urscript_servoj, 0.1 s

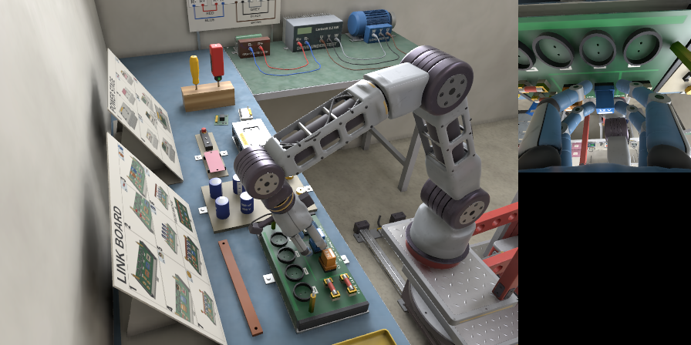R joints -6 23 90 2 95 96, 755 56 59, -48 -1 -88, 0 -100 2, 33, tips 18 -25 147, 18 25 147, -18 23 146, -18 -23 146. Torso joints 148. Base. Camera 1037 591 715, -23 -75 -62, -96 29 0
servoj([-0.1039, 0.4048, 1.5782, 0.0383, 1.6625, 1.6774])
rq_move(187)
set_thumb([0.018, -0.025, 0.147])
set_index([0.018, 0.025, 0.147])
set_middle([-0.018, 0.023, 0.146])
set_ring([-0.018, -0.023, 0.146])
set_torso([0.148])
set_base([0.000, 0.000, 0.0000])

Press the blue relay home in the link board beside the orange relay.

set_index([0.018, 0.024, 0.147])
set_middle([-0.018, 0.025, 0.146])
set_ring([-0.018, -0.024, 0.147])
